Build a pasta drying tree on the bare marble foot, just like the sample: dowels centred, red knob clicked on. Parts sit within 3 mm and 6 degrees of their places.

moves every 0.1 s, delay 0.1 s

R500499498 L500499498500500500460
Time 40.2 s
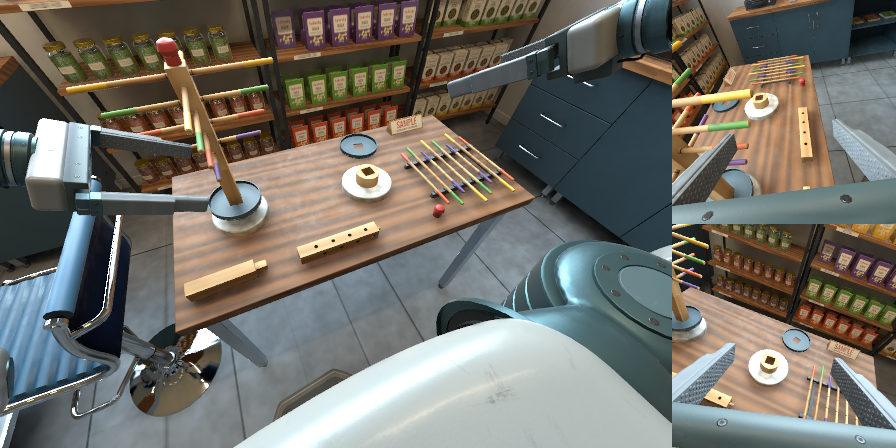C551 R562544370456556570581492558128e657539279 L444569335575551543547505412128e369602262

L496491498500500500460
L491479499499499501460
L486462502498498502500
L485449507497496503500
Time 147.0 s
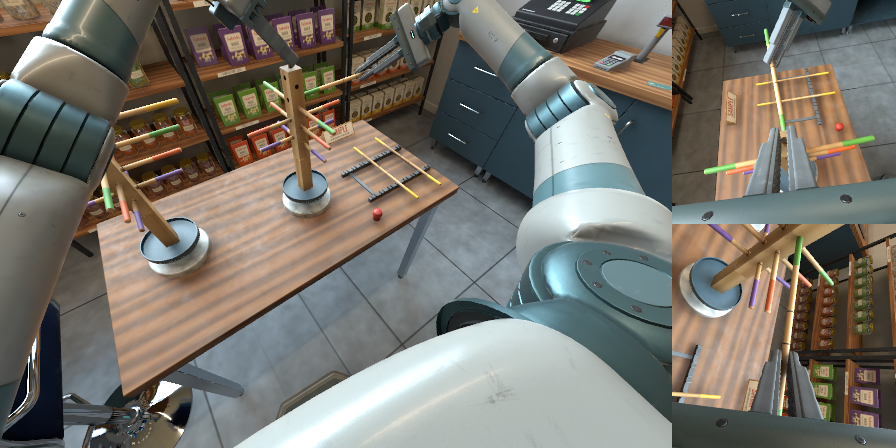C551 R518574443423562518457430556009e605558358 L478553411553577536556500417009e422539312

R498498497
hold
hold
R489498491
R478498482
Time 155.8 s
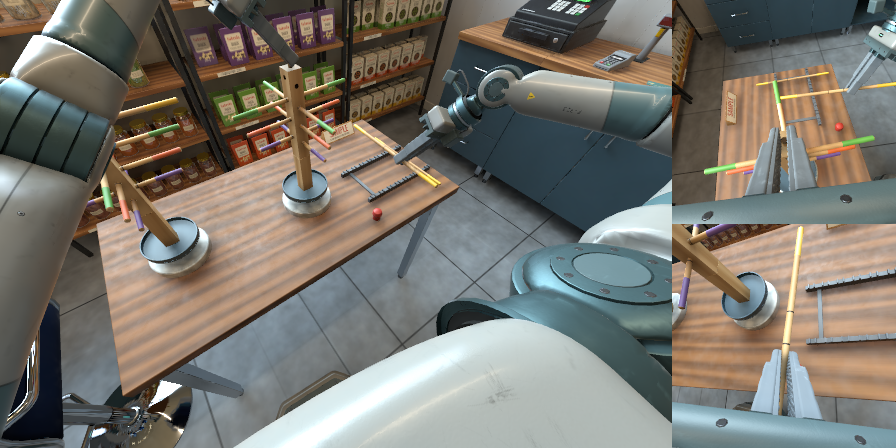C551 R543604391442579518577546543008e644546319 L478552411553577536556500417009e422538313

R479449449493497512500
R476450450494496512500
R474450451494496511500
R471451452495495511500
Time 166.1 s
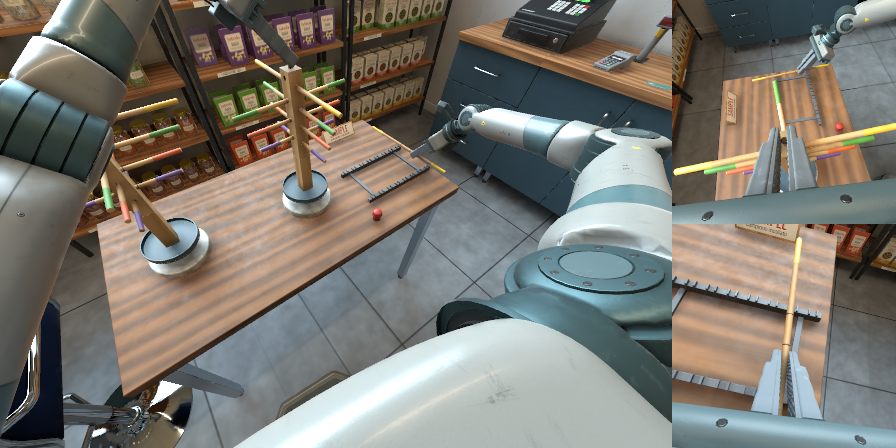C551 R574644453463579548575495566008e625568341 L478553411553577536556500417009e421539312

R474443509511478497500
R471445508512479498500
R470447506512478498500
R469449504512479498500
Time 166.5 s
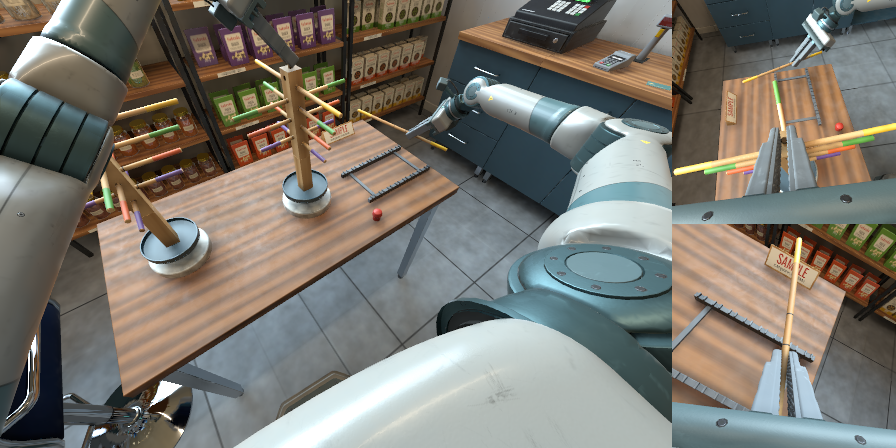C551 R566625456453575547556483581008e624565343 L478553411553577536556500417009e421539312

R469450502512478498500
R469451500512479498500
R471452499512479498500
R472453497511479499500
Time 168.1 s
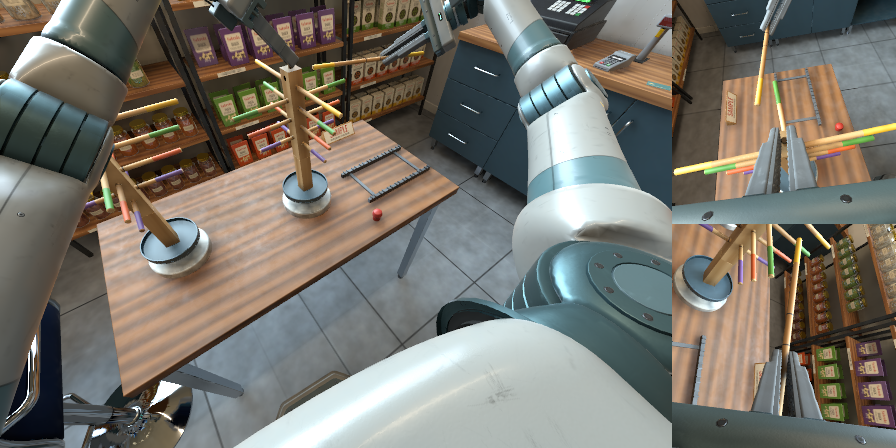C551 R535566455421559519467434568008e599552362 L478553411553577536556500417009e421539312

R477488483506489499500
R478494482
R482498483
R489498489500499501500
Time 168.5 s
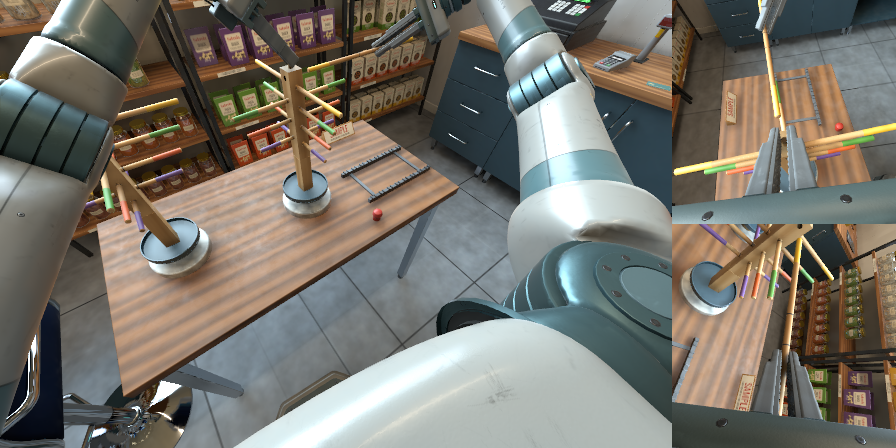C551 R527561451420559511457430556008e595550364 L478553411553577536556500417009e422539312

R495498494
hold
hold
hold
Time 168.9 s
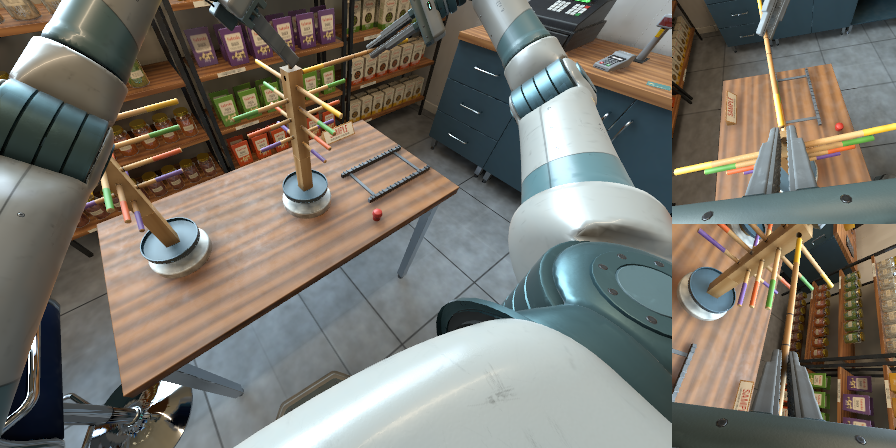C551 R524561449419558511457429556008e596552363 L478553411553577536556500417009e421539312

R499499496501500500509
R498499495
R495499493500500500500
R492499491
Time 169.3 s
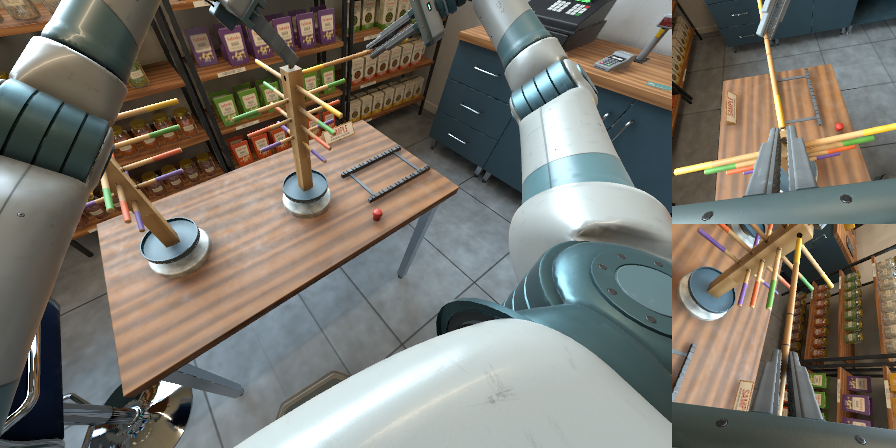C551 R524561449419558511457429556009e597552363 L478553411553577536556500417009e422539312

R488499489
R488499489
R491498491
hold
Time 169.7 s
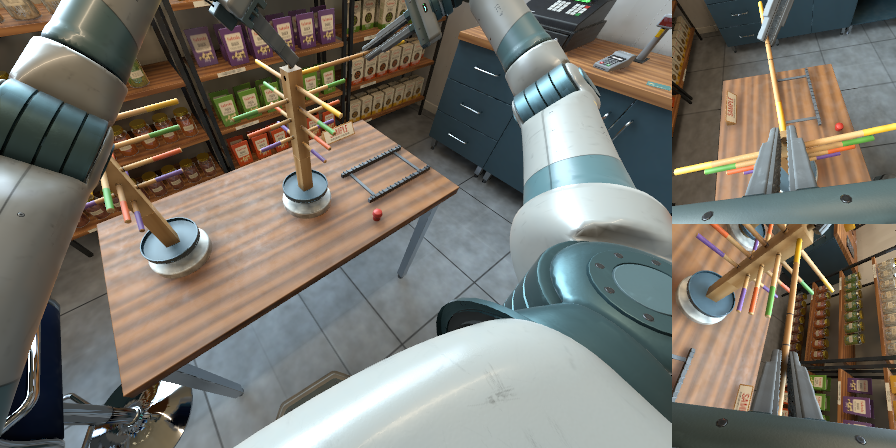C551 R521561446419558511457429556009e598553362 L478553411553577536556500417009e422539312

hold
hold
R490498491
R480498484
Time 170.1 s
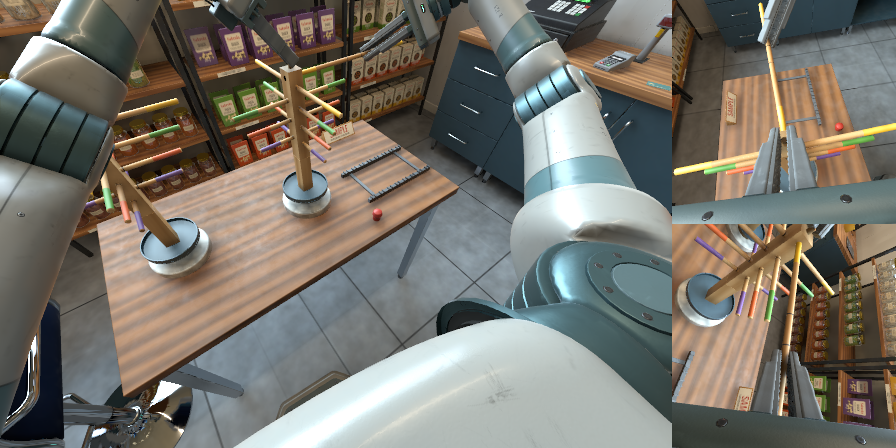C551 R520561445419558511457429556009e598553362 L478553411553577536556500417009e422539312

R468498475501500499500
R462498469
R458499466500499500500
R457499464
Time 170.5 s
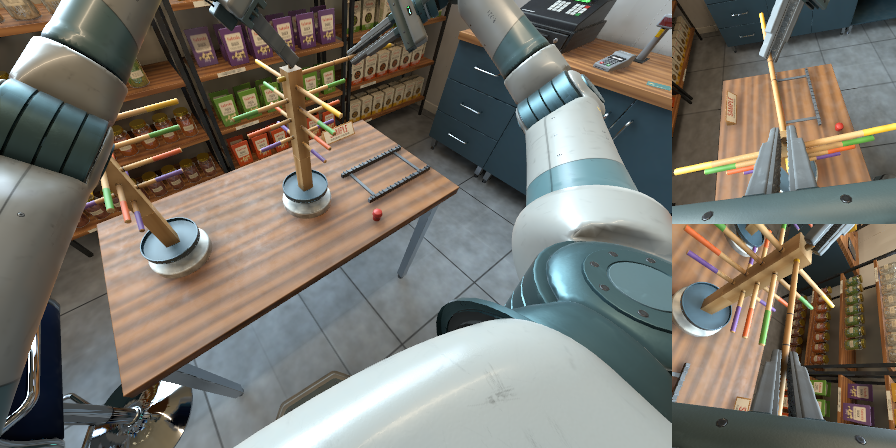C551 R510561437420559511456429556009e600555361 L478553411553577536556500417009e422539312

R458499465
R458498464
R458498465
R460498466e492501504
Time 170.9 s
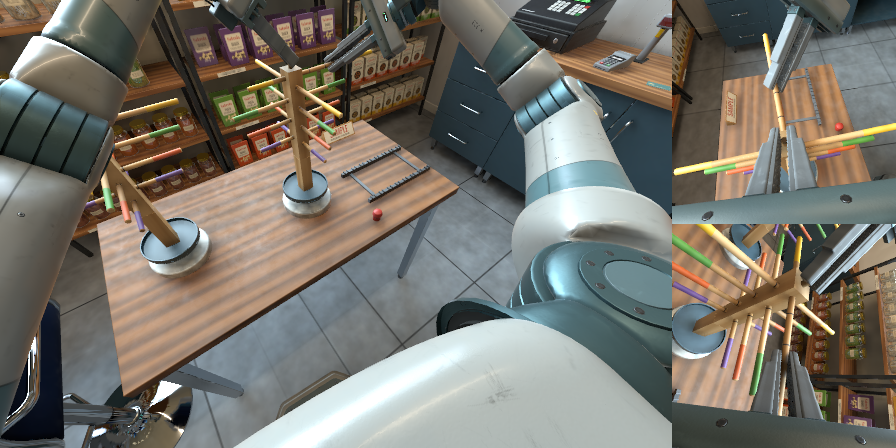C551 R495561426420559511456429556009e601557360 L478553411553577536556500417009e422539312

R466499472e492500504
R475498478
R485498487
hold
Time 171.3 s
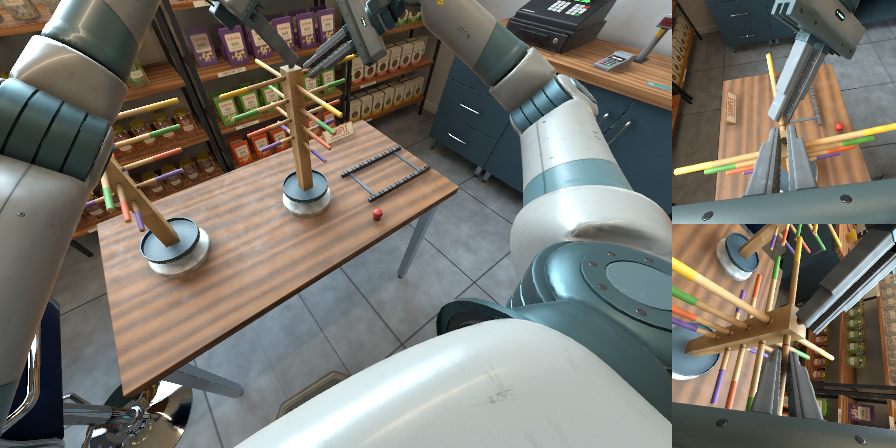C551 R484561417419558510456429555009e599557361 L478553411553577536556500417009e422538312

R498499497
hold
hold
R500498498501500500517
hold
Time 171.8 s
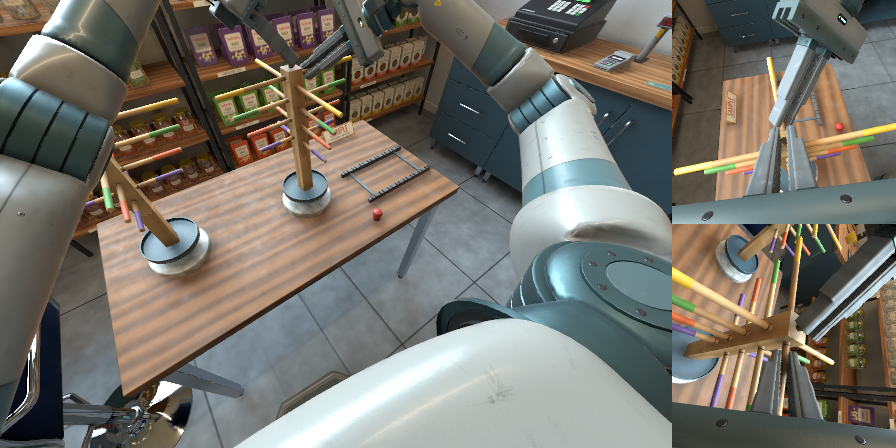C551 R483561417419558510456429556009e598557362 L478553411553577536556500417009e422538312

hold
hold
R501497498
R508489497
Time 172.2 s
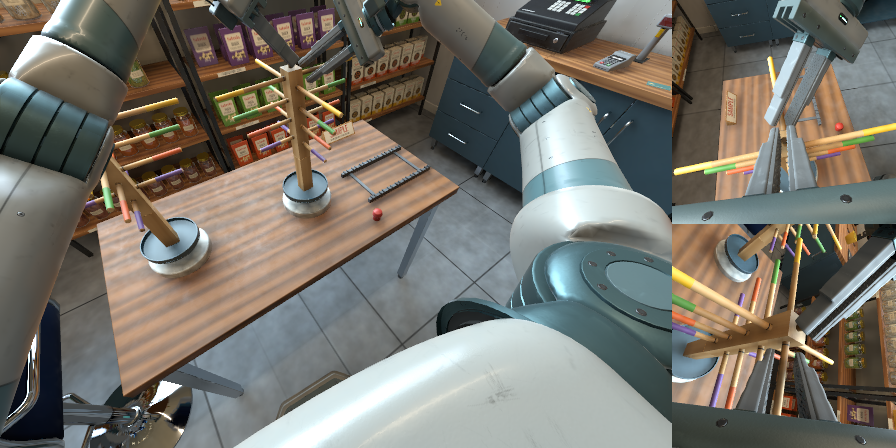C551 R483561417419558510456429555026e599557362 L478553411553577536556500417009e422538312

R517480496500501500500
R523475495498502500500
R526479494496505500500
R530495490492509499500
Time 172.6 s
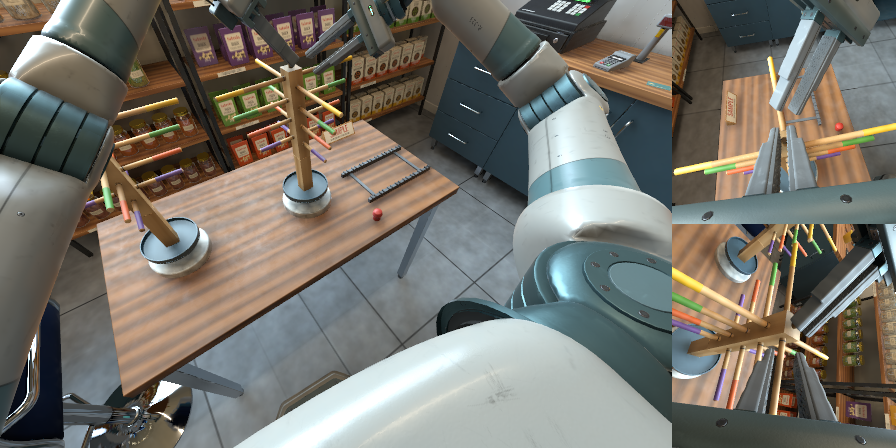C551 R489555416419558511457430556026e601555360 L478553411553577536556500417009e422538312

R534513487489513499500
R538532483487516499500
R538545481485518499530
R537554480485518498500 L500499498
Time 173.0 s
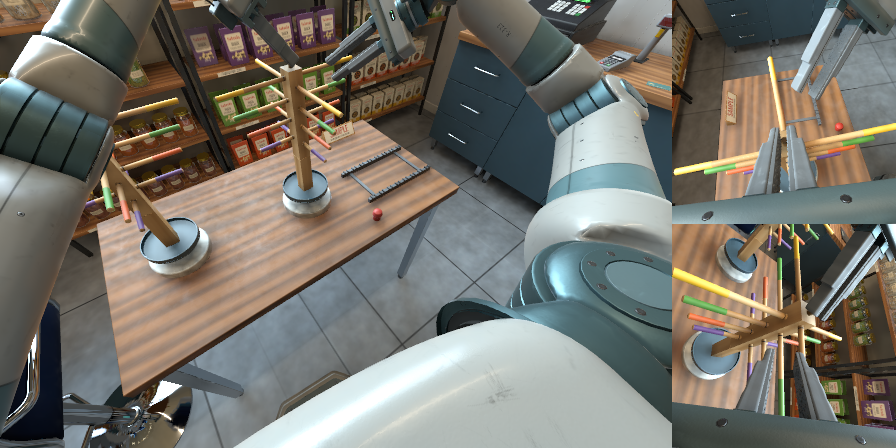C551 R501560412422561516466438571027e612554354 L478553411553577536556500417009e422538312

R535559480484519498500
R534561480485519498500
R533561480485519499500
R533560479485518499500
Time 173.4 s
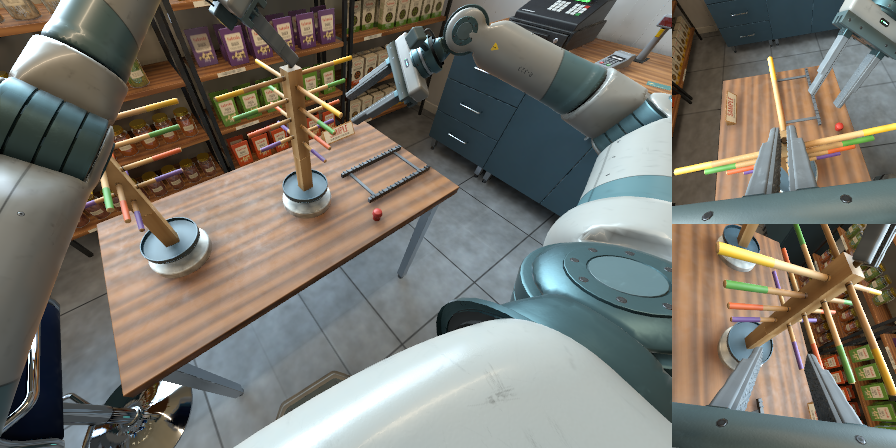C551 R513581406428565522484453587056e626556342 L478553411553577536556500417009e422538312

R533560479484518499500
R534560477484519499500
R534559477485519499500
R534558475485519499500
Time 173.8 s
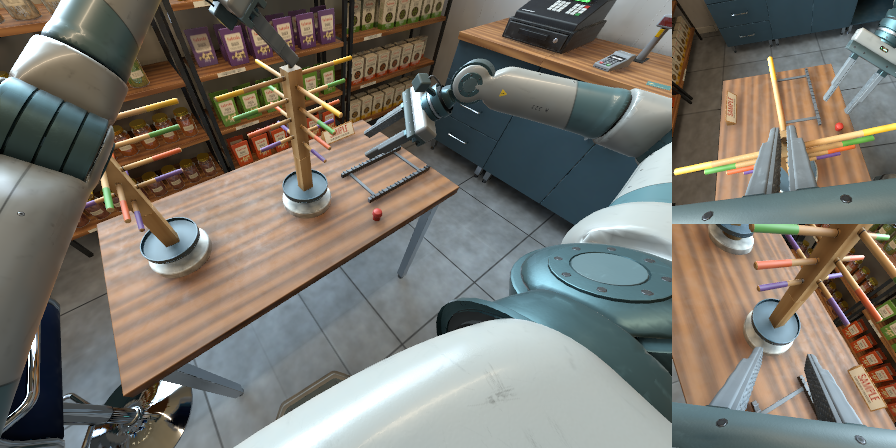C551 R524602399433570525504470595056e636554331 L478553411553577536556500417009e422538312

R534558475485519499500
R532559475485520499500
R529559476485519498500
R521557480486518499500
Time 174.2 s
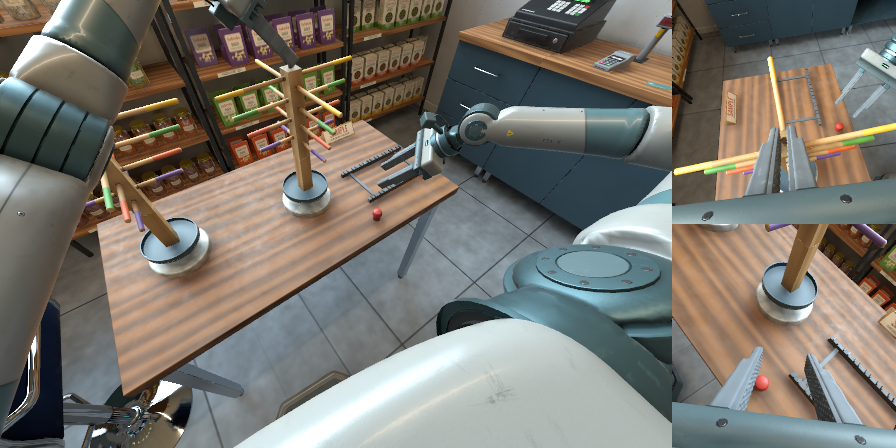C551 R535622391439575527526487596056e641550323 L478553411553577536556500417009e422538313

R512552486488515499500
R502542493492511499500
R495531498495506499500
R495517501
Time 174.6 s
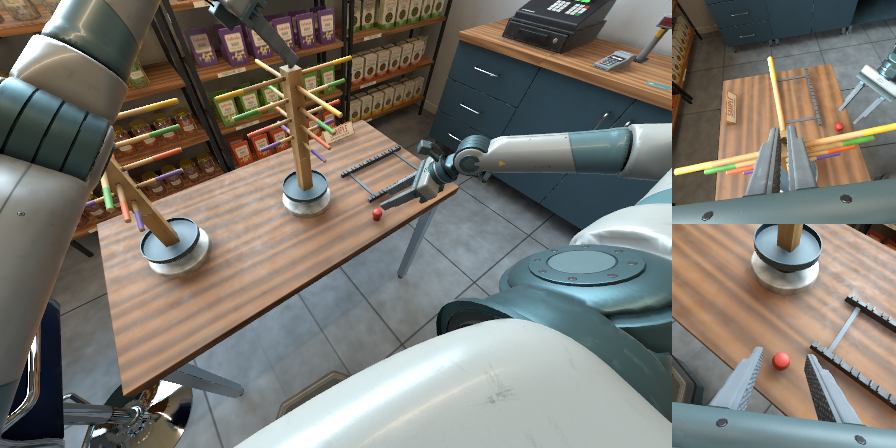C551 R539640387445579526542499591056e641552324 L478553411553577536556500417009e422538313

R496507500
hold
hold
hold
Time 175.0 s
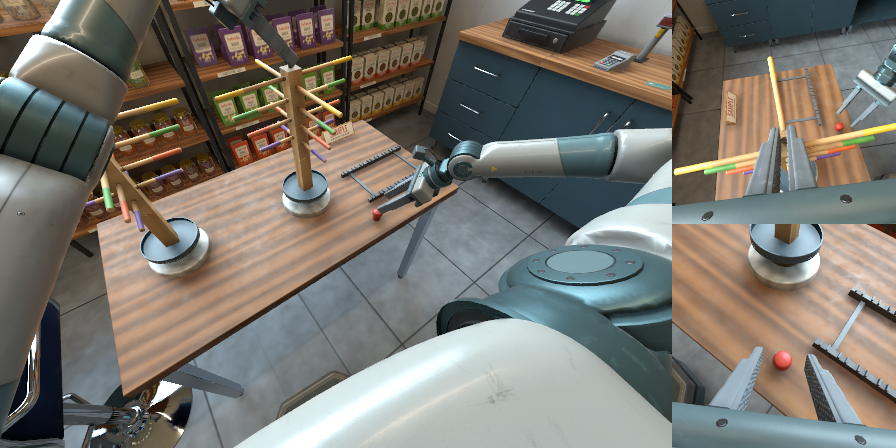C551 R538643387445580526543500590056e640555326 L478553411553577536556500417009e422538313

R495510501
R490522504501500500500
R487534505e486521517
R489536505e485522516
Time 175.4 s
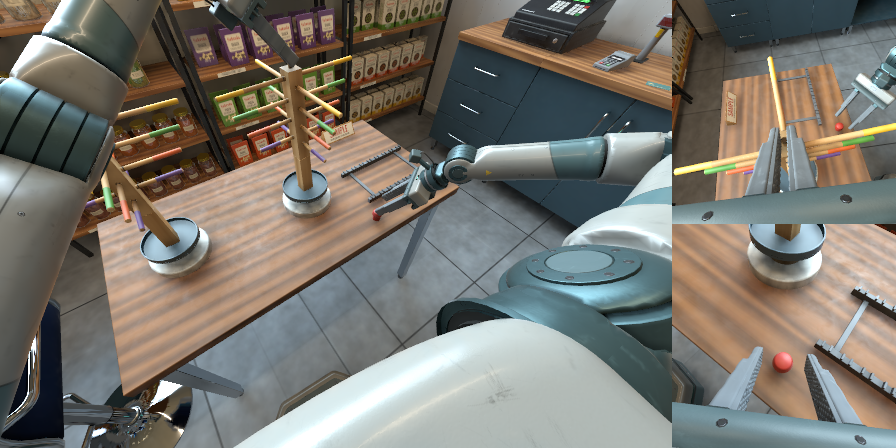C551 R536647388445579526543500590056e638557327 L478553411553577536556500417009e422538313

R491532503
R494527501
R497517500
hold
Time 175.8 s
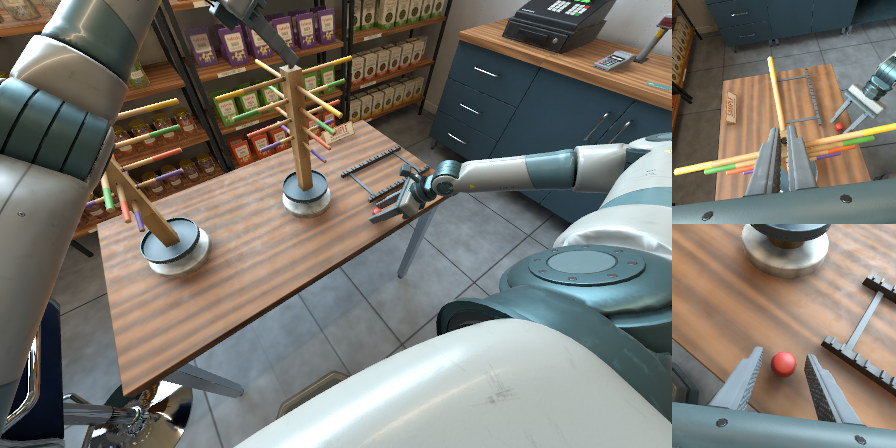C551 R534659390445579526543500590056e634564332 L478553411553577536556500417009e422538313

hold
R500499499
hold
R500499499500500500460 L500499498500500500521
R500499499500501500460
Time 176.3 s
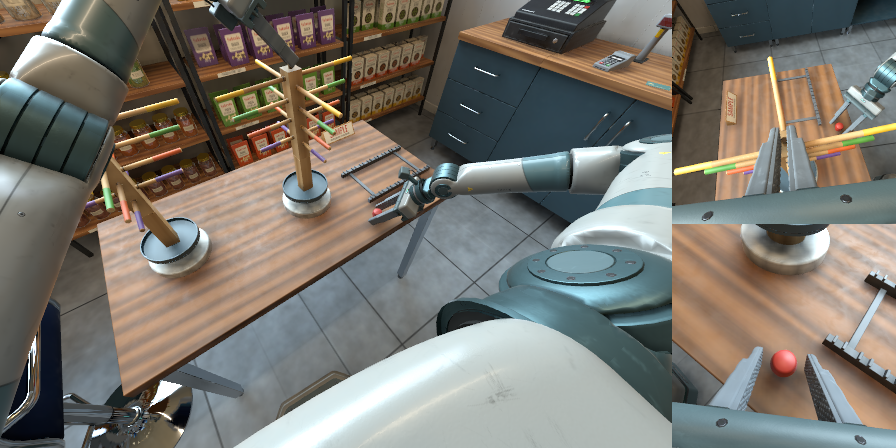C551 R534660390445579526543500590054e634565332 L478553411553577536556500417009e422539313

R499499498500501500461
hold
hold
hold
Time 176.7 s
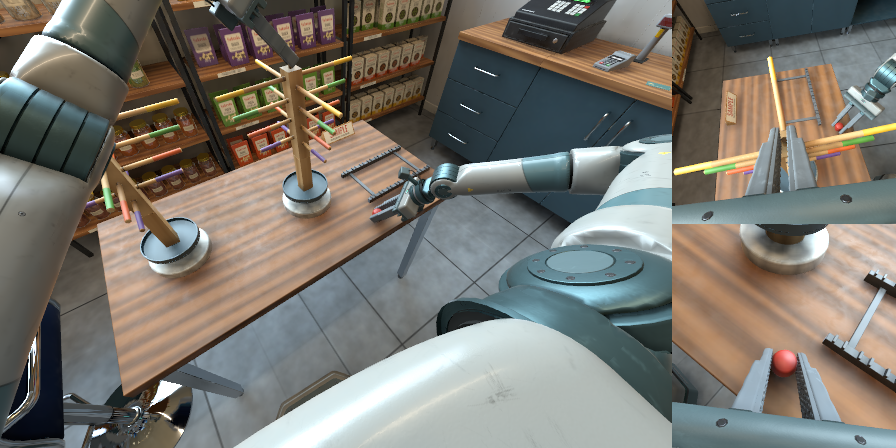C551 R533660390445579527544500590031e634565332 L478553411553577536556500417010e422538313

hold
hold
R500496499 L498497497
R500484499 L495486495
R499469499 L490473491
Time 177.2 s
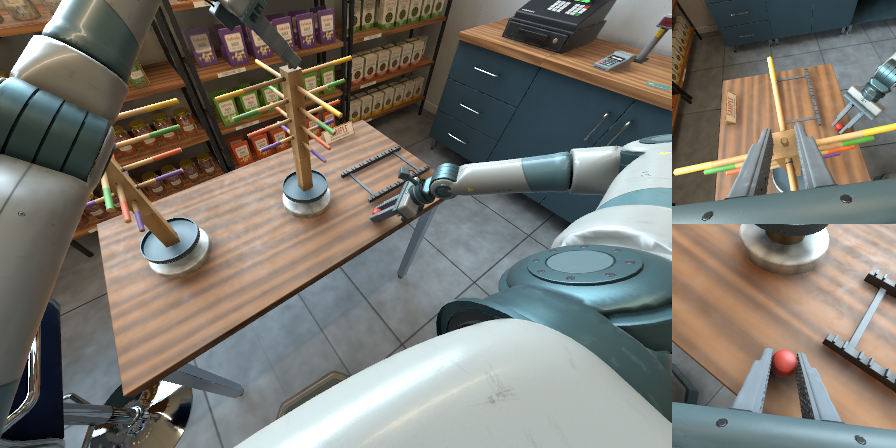C551 R533660390445579527544500590031e634565332 L478553411553577536556500417030e422538313

R494452501 L486463487
R489442503 L481462483
R482437506 L470466477501500500500e479492492
R477436510 L458471470501500499520
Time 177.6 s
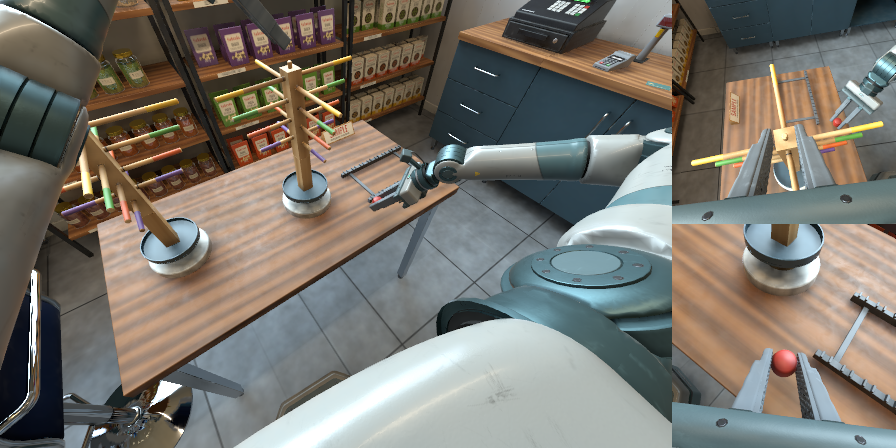C551 R531644391445579527544500590031e635560331 L473542407552577536556500417030e419532311

R473437513 L449477464
R472436514 L446483463
R474436513 L453489466499500500500
R476435513 L464493472
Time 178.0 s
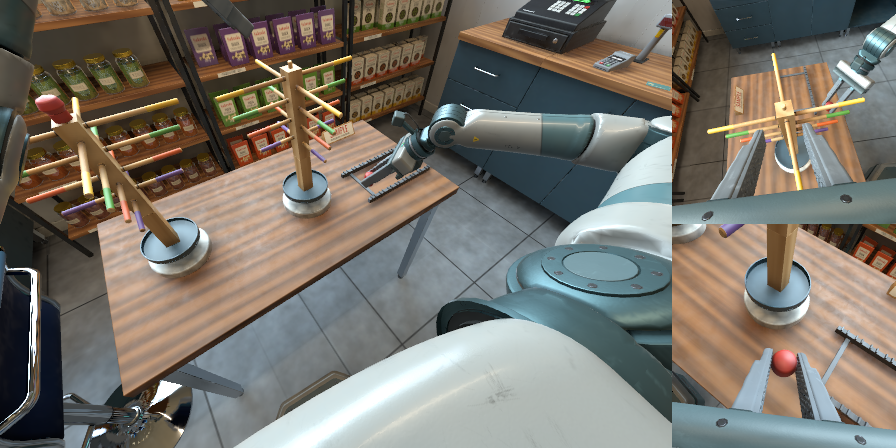C551 R523623396446580527544500590031e633559334 L457534397553576537557501418050e405534307

R478435513e480497522 L479496482
R478434512e476494525
R477434511 L497499496
R476434510
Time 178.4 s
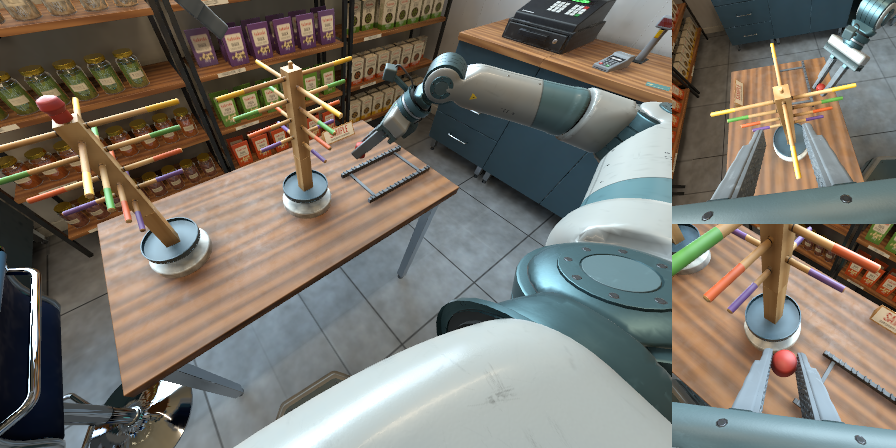C551 R515598401445579526544500590031e625557343 L449533391553577537557500418050e397535303

R474435509
R473435508
R470437507
R468437507
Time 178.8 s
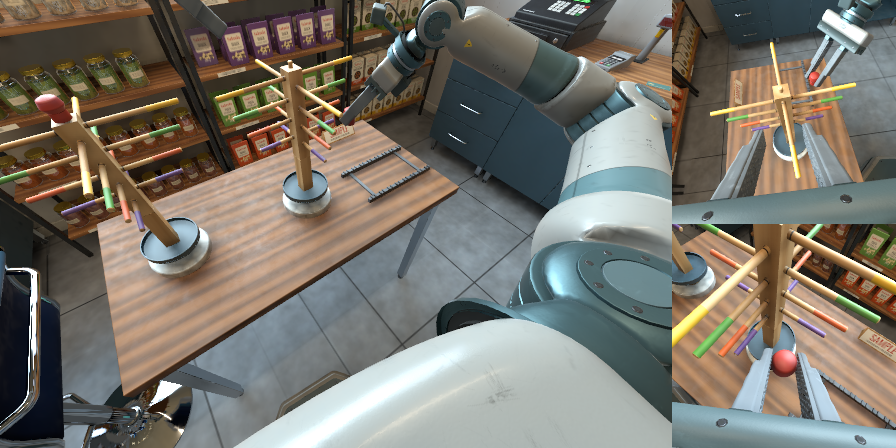C551 R507579404445579526543500590031e618555350 L449533391553577537557500418050e397535303

R464440507e453479531
R462441507e450474528
R458443507
R456446507
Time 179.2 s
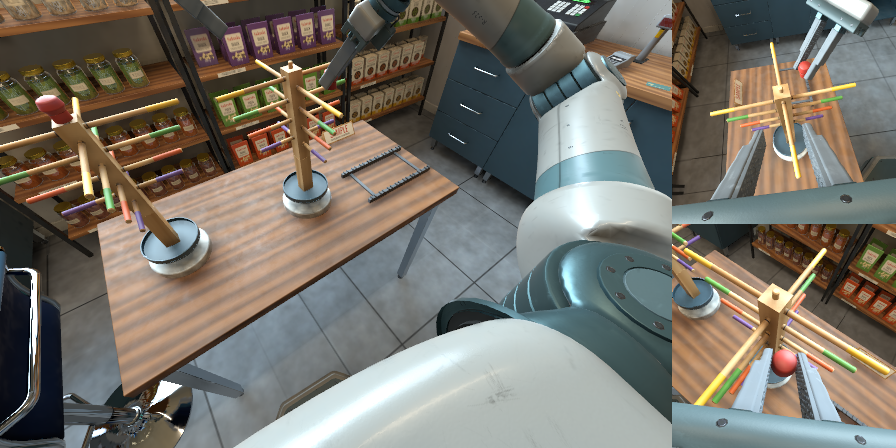C551 R495559407445580526543500590031e602548360 L449533391553577536557500418050e397535303

R454451507
R456459506501500500500
R463473504
R473489503
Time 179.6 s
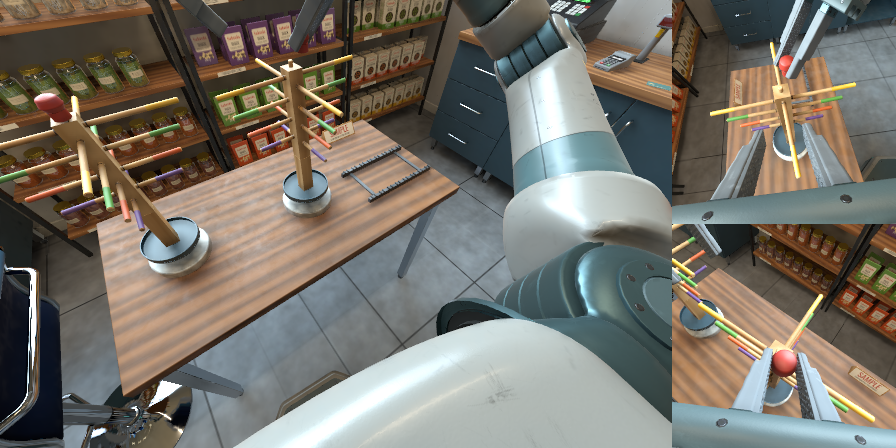C551 R480543410446580526543500590031e584538367 L449532391553577536557500418050e397535303

R485506501
R494516500
R498515498
R499509498
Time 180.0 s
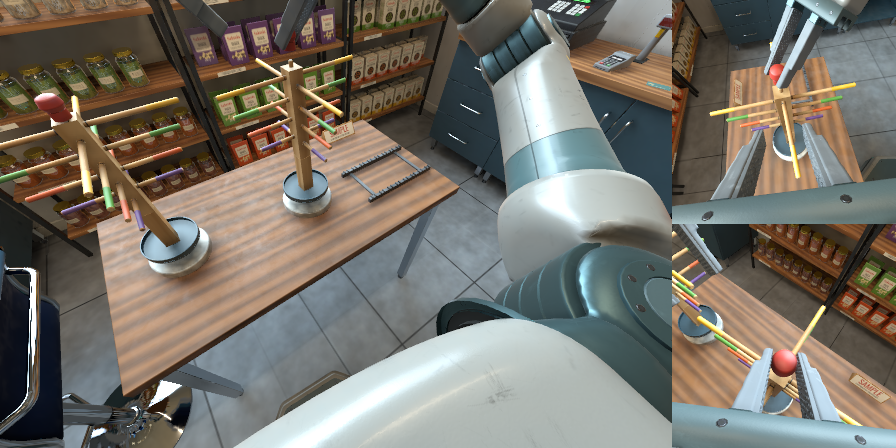C551 R475545411445580526543500590031e578537369 L450532391553577536557500418050e397535303

hold
hold
hold
R500503499
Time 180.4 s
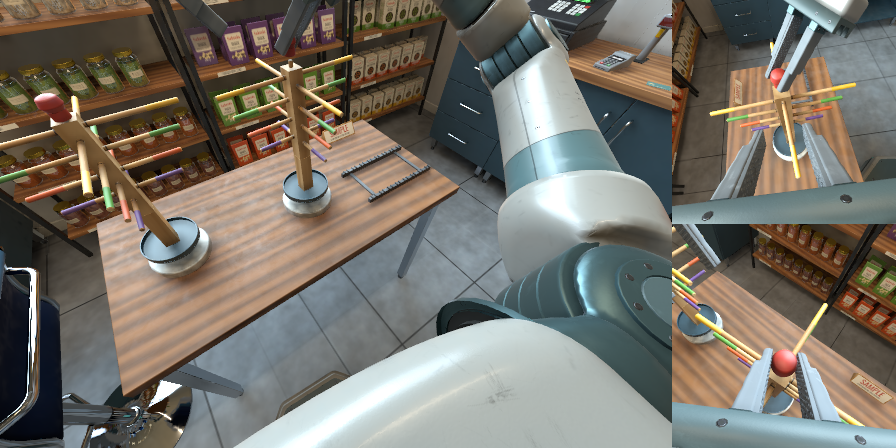C551 R475546411445579526543500590031e579539369 L449532391553577536557500418050e397535303

R500508499
R500514499500500501500
R499516499
R499515499
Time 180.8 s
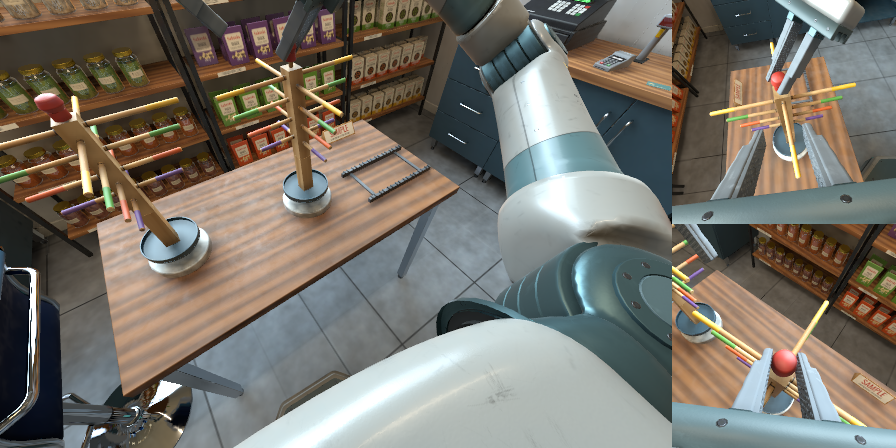C551 R475550411445579526543500590031e580540369 L450532391553577536557500418050e397535303

R498512498
R498511498
R498513498
hold
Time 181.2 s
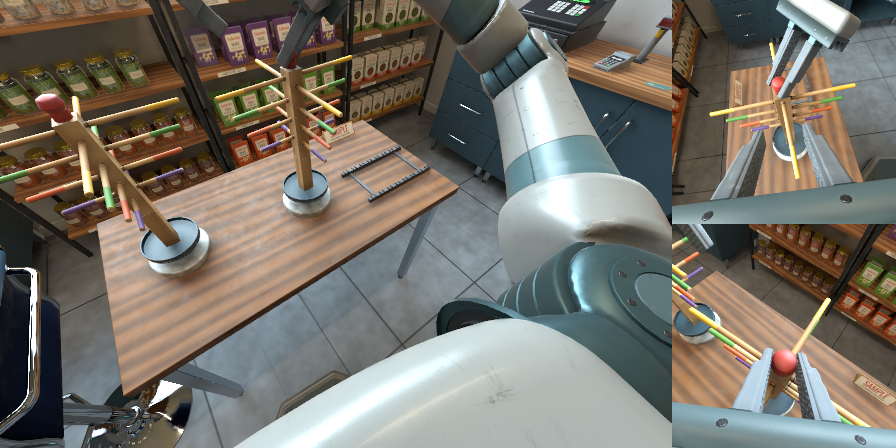C551 R474552411444578527543500590031e581543369 L450532391553577537557500418050e397535303

R499513500
hold
R499512500
R499508500
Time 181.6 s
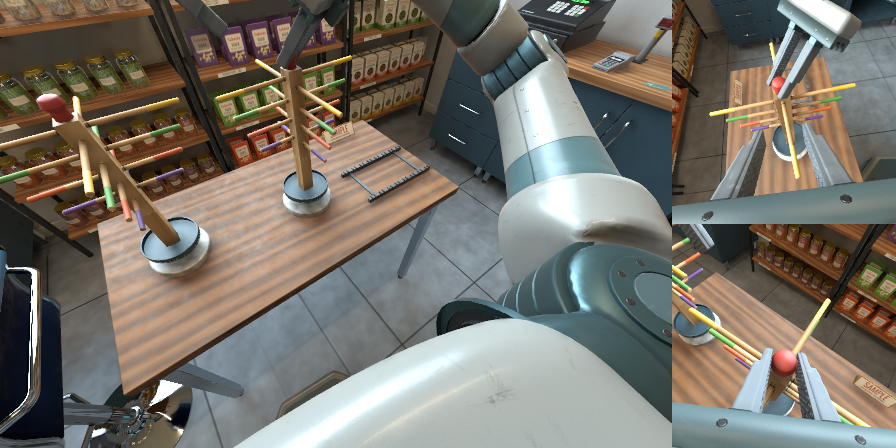C551 R474552411443577527543500590031e582544370 L449533392553577537557500418050e397535304

R500504500
R500499499
R500496498
R500495498
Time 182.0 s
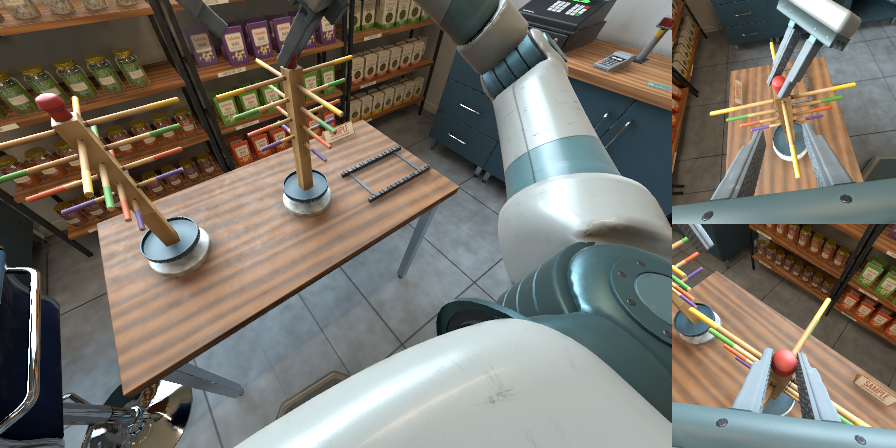C551 R475552411444578527543500590031e581543369 L449533391553577536557500418050e397535303

R500495497
hold
hold
hold
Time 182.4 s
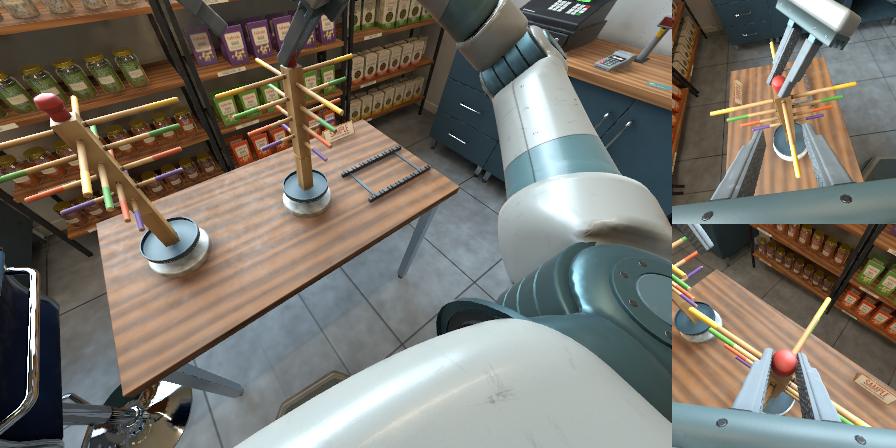C551 R475552411445579526543500590031e581542369 L450532391553577536557500418050e397535303

hold
R500500498
R500502498
hold
R500500498500500500523
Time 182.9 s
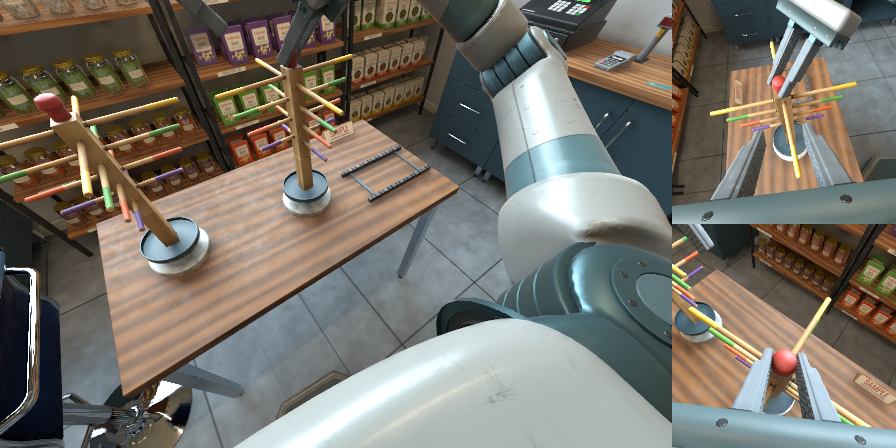C551 R475552411445579526543500590031e581542369 L450532391553577536557500418050e397535303

hold
hold
hold
R500497498
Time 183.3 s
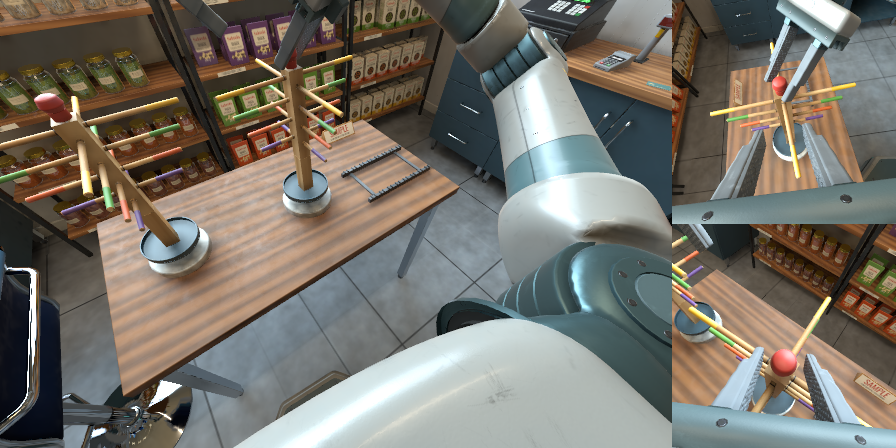C551 R475552411444579526543500590054e581543369 L450532391553577536557500418050e397535303

R506487495
R512474492
R518467488
R521468483
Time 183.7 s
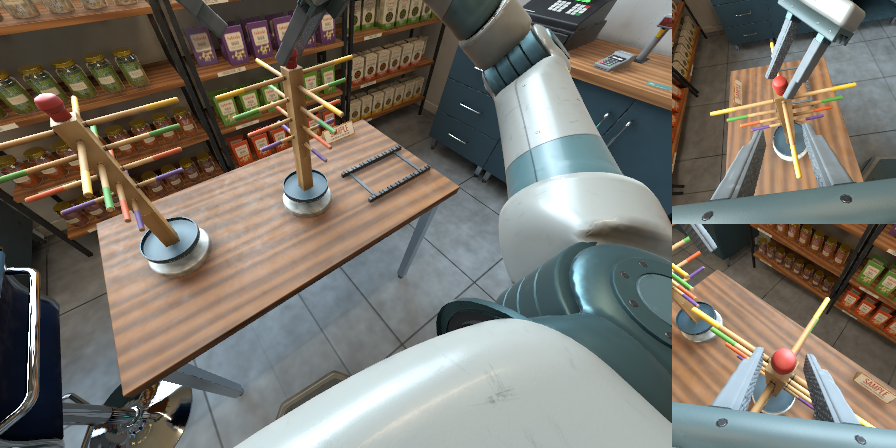C551 R477549410445579526543500590054e582541368 L450533391553577536557500418050e397535303

R526478472
R532490460
R535503450
R536513447e544508482
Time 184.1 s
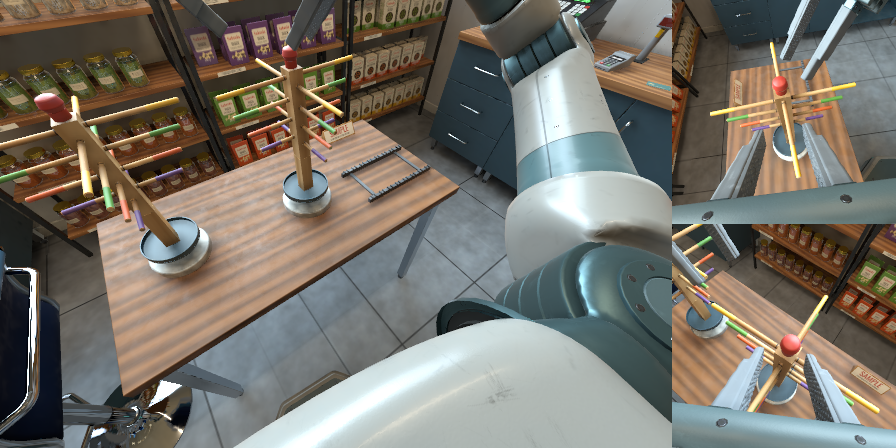C551 R485541402444579527543500590054e588538366 L450533391553577536557500418050e397535303

R530518453e540507482
R523517463e531507485
R513512477
hold
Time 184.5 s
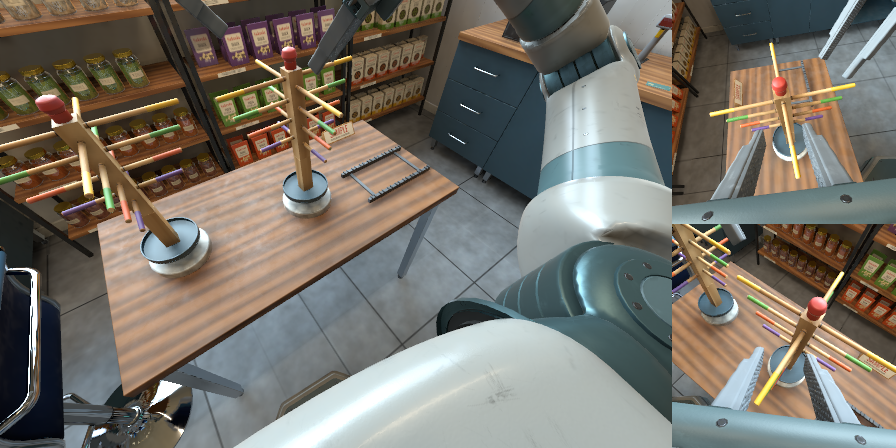C551 R495546387444579527544500590054e602540360 L449533391553577536557500418050e397535303

hold
hold
hold
R500498497
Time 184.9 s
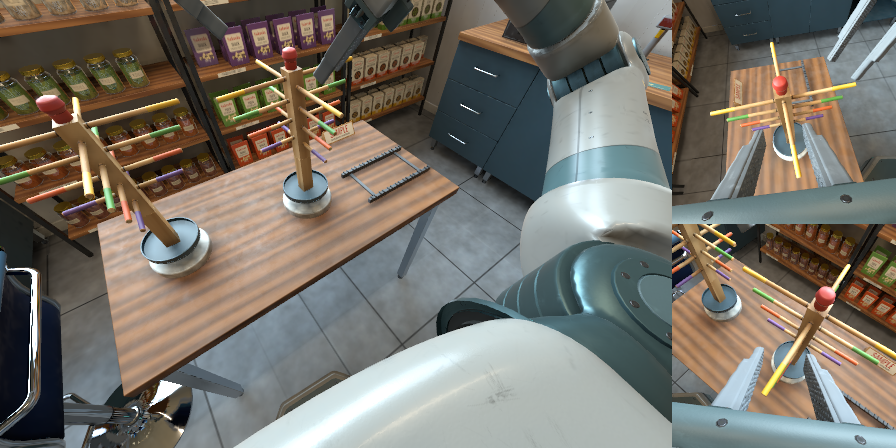C551 R497548384445579526543500590054e605541359 L449533391553577536557500418050e397535303

hold
hold
hold
hold
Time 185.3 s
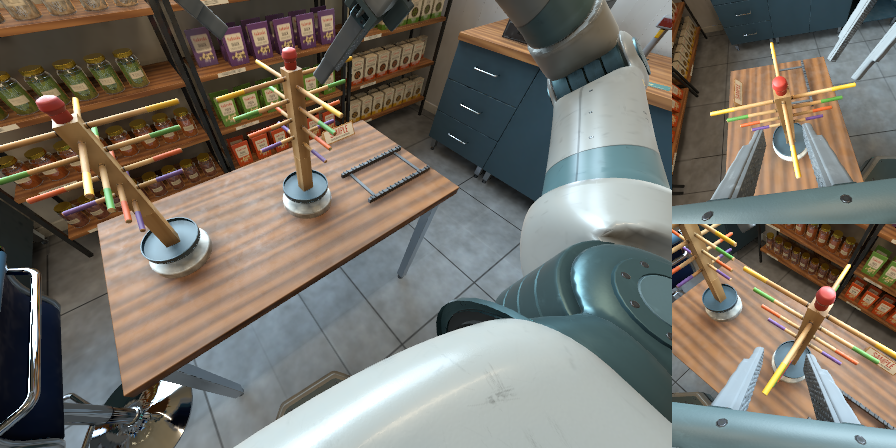C551 R497548384445579526543500590054e605541359 L449533391553577536557500418050e397535303

hold
hold
hold
hold
